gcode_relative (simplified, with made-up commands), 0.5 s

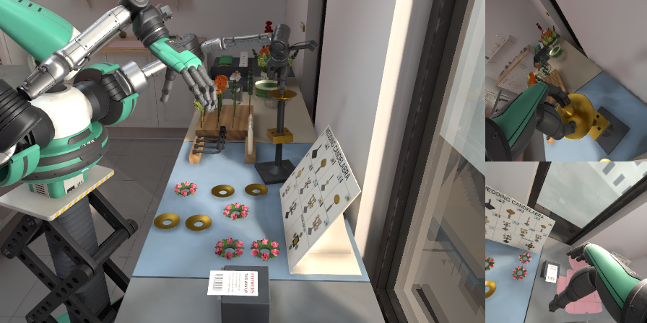R 451 -40 470, -1 0 -100, 100 0 -1, 96, tips 15 -12 123, 21 106 124, 4 106 125, -13 107 122, -28 104 102. L 524 526 345, 0 3 -100, 27 -96 -3, 38, tips 15 -21 124, 24 -73 125, 7 -73 125, -10 -40 66, -22 -39 59. Base. Camera 835 -762 743, -30 84 -46, 94 34 1

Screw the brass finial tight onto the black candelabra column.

T2 G91 G1 X0.4 Y0.8 Z0.1 A0.0 B0.0 C-2.0 S25.3
T2 M100 (thumb) 0.3 -8.6 -0.3
T2 M100 (index) 0.0 4.9 0.0
T2 M100 (middle) 0.0 4.9 0.0
